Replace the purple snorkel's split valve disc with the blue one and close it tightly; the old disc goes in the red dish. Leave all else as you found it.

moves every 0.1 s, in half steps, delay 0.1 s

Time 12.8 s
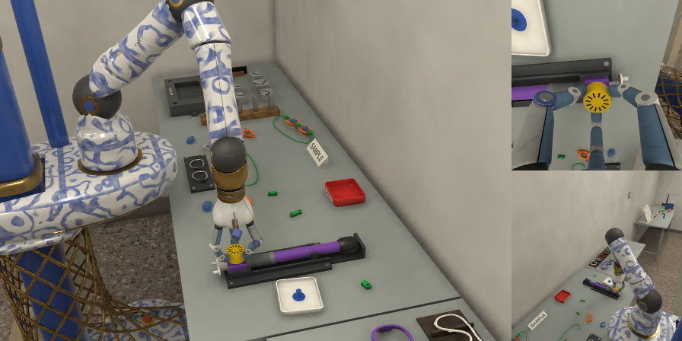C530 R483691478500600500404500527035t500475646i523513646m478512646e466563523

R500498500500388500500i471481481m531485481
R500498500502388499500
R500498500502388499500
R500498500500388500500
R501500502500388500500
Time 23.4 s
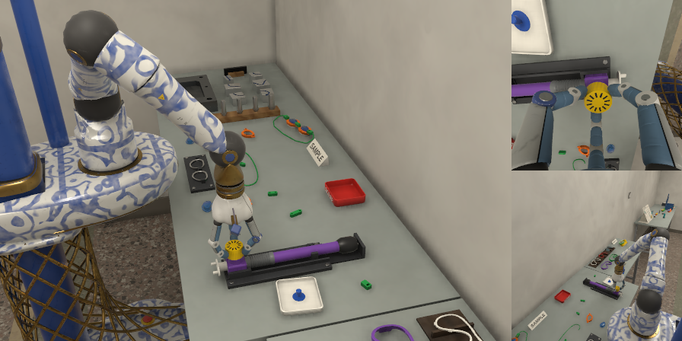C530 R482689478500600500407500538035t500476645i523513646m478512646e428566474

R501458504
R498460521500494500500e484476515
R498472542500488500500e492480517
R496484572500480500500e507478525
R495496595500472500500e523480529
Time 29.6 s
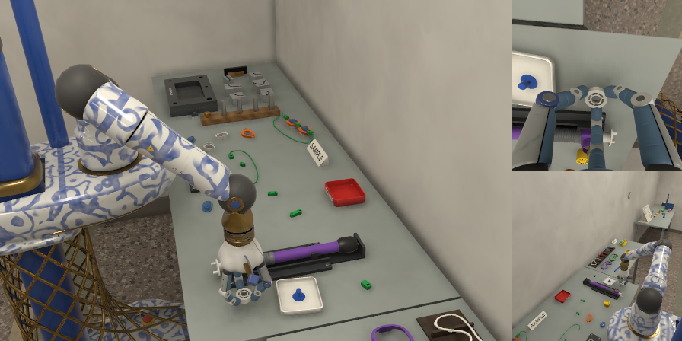C530 R487699450499600500403499524028t500477646i518510647m481511646e424586460

R500510500t500509496i488493494m511494495
R500506500t500506498i493495497m507496498
R500504500t500502499i497498499m502498499
R500502500500502500500t500499500i501500500m499500500
Rt500499500i501501500
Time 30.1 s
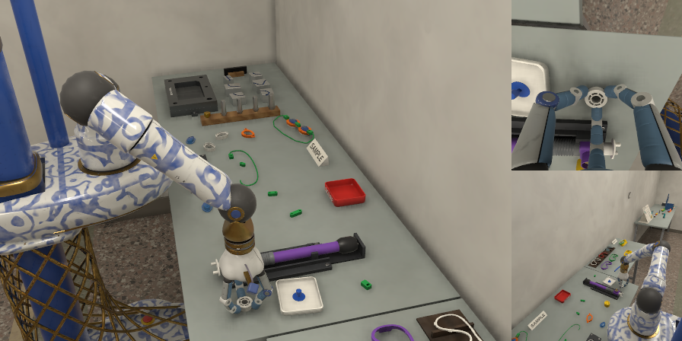C530 R487703450500600500403500524029t500477647i519511647m480511647e425589460

Rt500498500i501501500m499501500
Rt500498500i502501500m498501500
Rt500495500i506503500m495503500
hold
hold
R500486500
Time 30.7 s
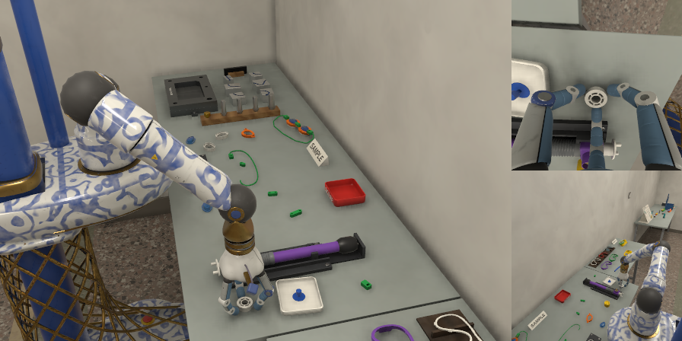C530 R487703450500600500403500525040t500471647i524514647m476514647e426589460

R499470502t500503500i496498500m503499500
R498450513500496500500t500509500i491495500m508496500
R495436531500490500500t500503500i497499499m502499500
R489440560500484500500t500506498i493496497m507496498
R484454586500480500500t500504500i496498500m503498500e487450525
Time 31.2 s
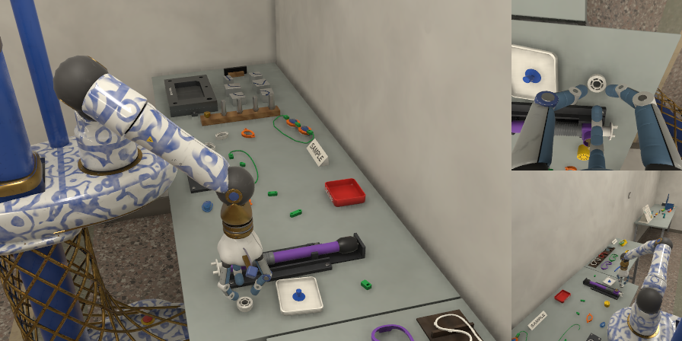C530 R487693454500600499402500522031t500476647i520512647m479512647e423581462

R483474591501480502500m504498500
R485488582502478501500t500503501i498499501m503498501
R490496559502476501500t500502499i497498499m503498499
R492500538502480501500t500507497i491495496m508495496
R496500522502484499500t500502499i498499499m502499499
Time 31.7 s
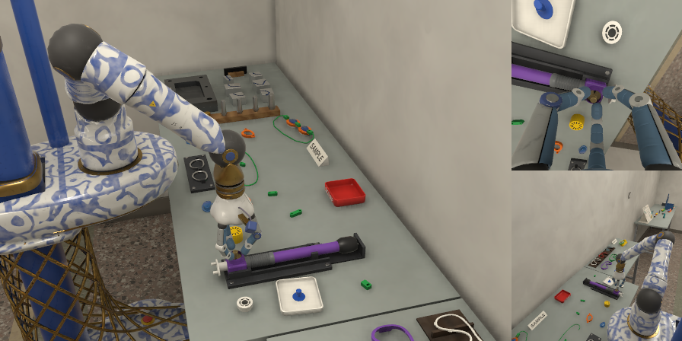C530 R483686475500600499400500501022t500481647i516509647m484510647e422570468

R497500511500488500500t500504499i495497498m505497498
R499500504t500506498i493496496m507496497
Rt500507497i492495495m509495495
Rt500496502i506503503m495503503
hold
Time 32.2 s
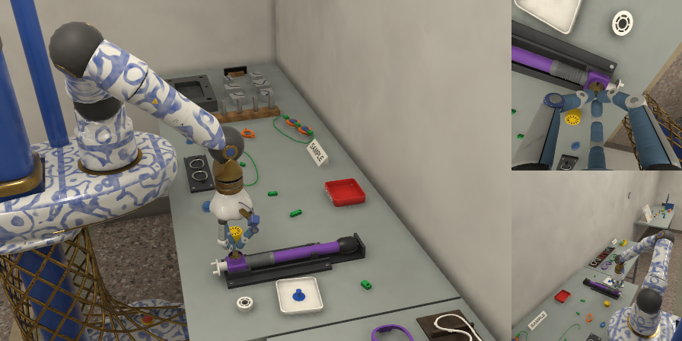C530 R482686478500600499400500493002t500489643i507504642m493504642e422570469

hold
R500512500502500499500
R502524499
R502520499
R502512501
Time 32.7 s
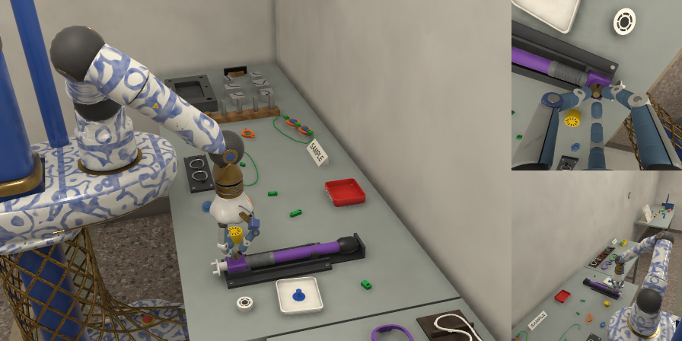C530 R482689478500600500400500493019t500483646i515508647m485509647e423572468

hold
R500502500
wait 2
R500498500
R500496500
hold
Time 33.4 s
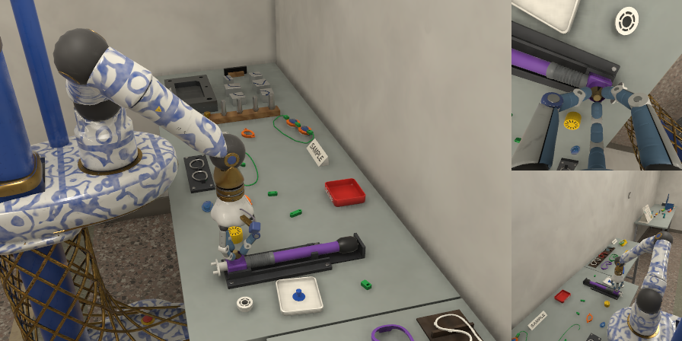C530 R482690478500600500400500493019t500483646i515508647m485509647e424572468

hold
Rt500503500i497499500m502499500
Rt500505500i495498500m504497500
hold
Rt500505500i495497500m504497500
Rt500505500i495497500m505498500
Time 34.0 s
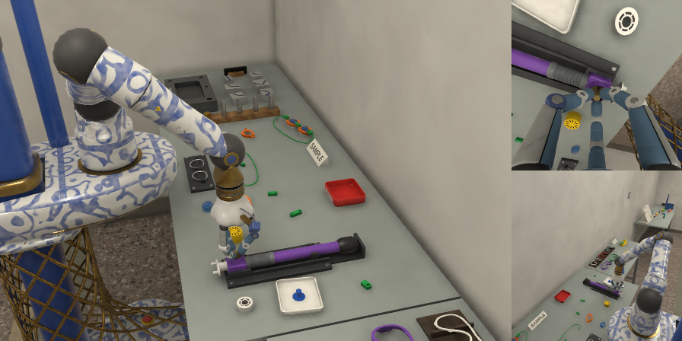C530 R482690478500600500400500493011t500487647i511507647m488507647e424572468

Rt500501500i498498499m502499499
Rt500504497i493496495m507496495
Rt500508495i489493492m511493492
Rt500510494i488493492m512493492
Rt500509495
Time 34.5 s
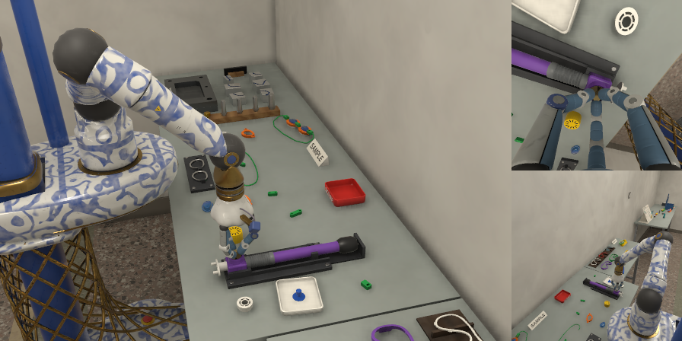C530 R482690478500600500400500493007t500488646i510506646m490505646e424572468

Rm511494494
hold
hold
R500486500
R502470501
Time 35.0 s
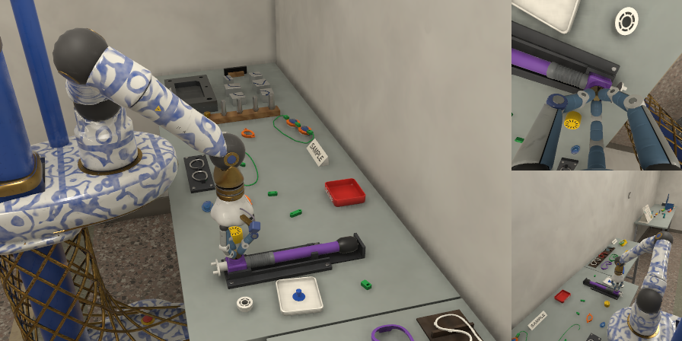C530 R482690478500600500400500493007t500488646i510506646m490505646e424572468

R515468514
R532472532
R559482558e546504514
R577490577
R586496587
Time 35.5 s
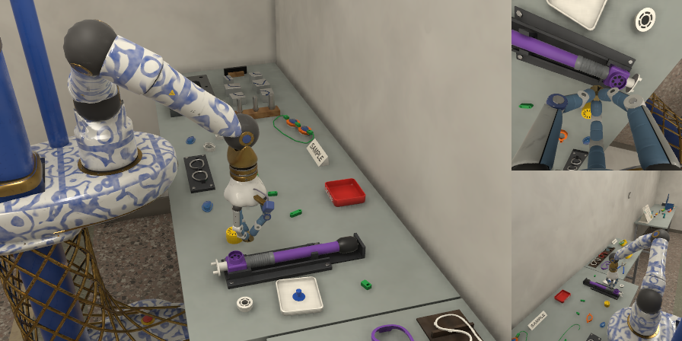C530 R492683488500600500400500493007t500488646i510506646m490505646e428569471

R589498590
R591500590
R592500592
R592500592e583536546
R592498592e578540552
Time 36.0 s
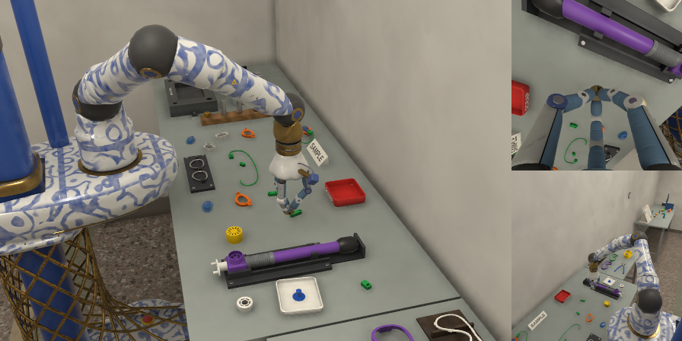C530 R517682513499600500400499493007t500488646i509506646m490505646e453576482

R591500590e575542561
R591500590e573544570
R591500590e569548578
R591502590e565554585
R583510582
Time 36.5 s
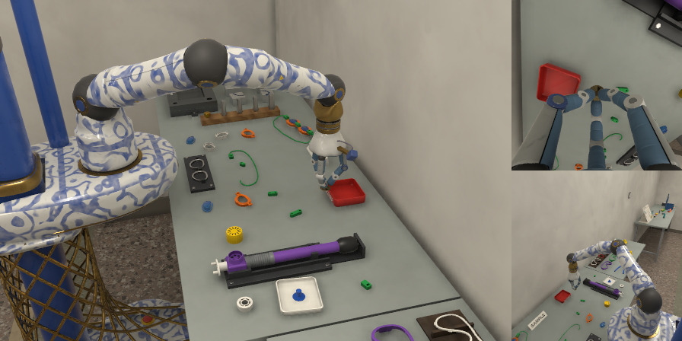C530 R542682538499600501400499493007t500488646i509506646m490505646e474589500

R571518569
R549524546
R528524525
R513518509
R506510500
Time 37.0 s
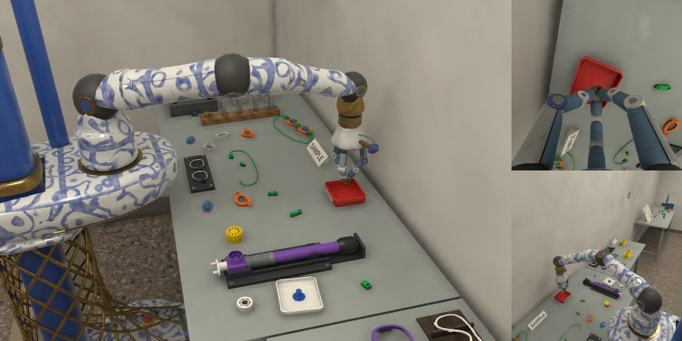C530 R556688553499600501400499493007t500488646i509506646m490505646e485603520

R501506498
hold
hold
hold
hold
R493508506
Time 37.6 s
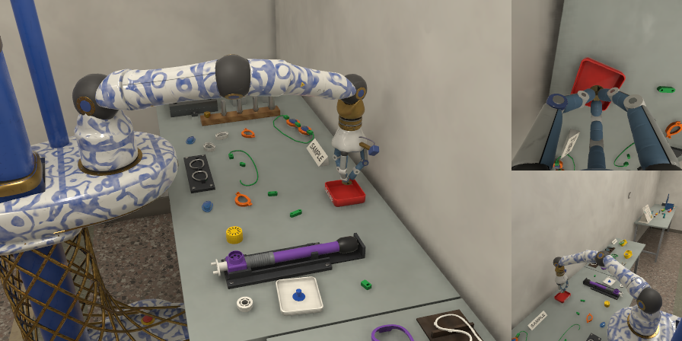C530 R556689553500600501400500493007t500488646i509506646m490505646e485604520

R488518510
R490534507
R495546504
R499540502
R501528502
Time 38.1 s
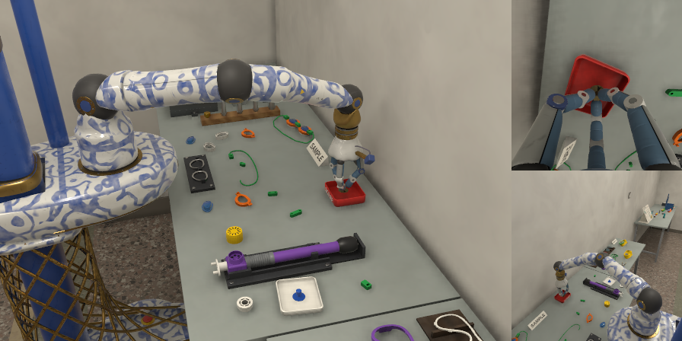C530 R555697554500600500400500493007t500488646i509506646m490505646e485606521

R498516501
R500508500t500507497i492495496m508495496
R500504500t500502499i497498499m503498499
R500502500t500499500i501500500m499500500
R500502500t500499500i501501500m499501500
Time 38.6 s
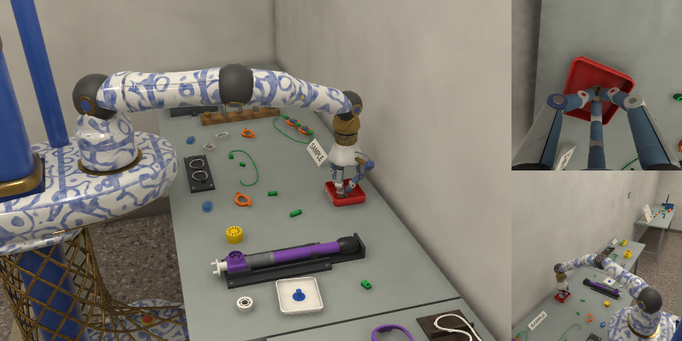C530 R555700554500600500400500493008t500488646i510506647m489506646e486609521

Rt500498500i502501500m499501500
Rt500498500m498501500
Rt500495500i505503500m495503500
Rt500495500m496503500
hold
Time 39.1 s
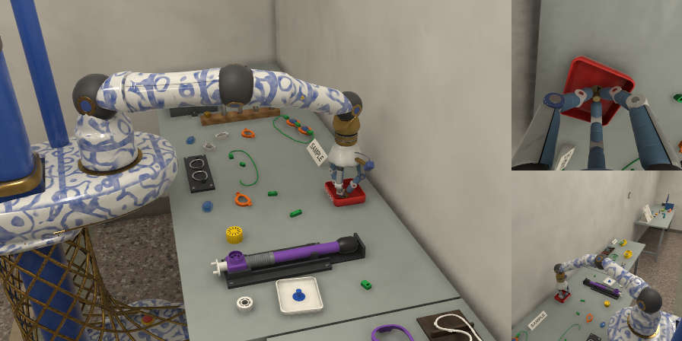C530 R555701554500600500400500493017t500483646i514508646m485508646e486609521

R500496500i502501500
R500480500m499501500
R499460496500502500500t500502500i499499500m501499500
R492440479t500503499i496497498m504498498
R482430455500504500500t500501500i499499500m501499500e482450453
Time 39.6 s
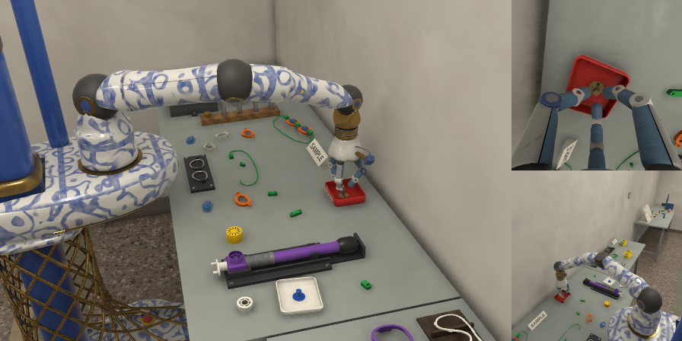C530 R554695554500600501400500494021t500482646i516509646m484509646e485606521

R470440421501508502500t500502499i496498498m503498498e468448428
R458458394501510502500t500500501i501501501m499501501e458448416
R453476378501510502500t500502499i497499499m503499499e448456411
R450488373501510502500t500505498i494497497m506497497e445468414
R450496375500512500500t500499501i502501501m499501501e443474421
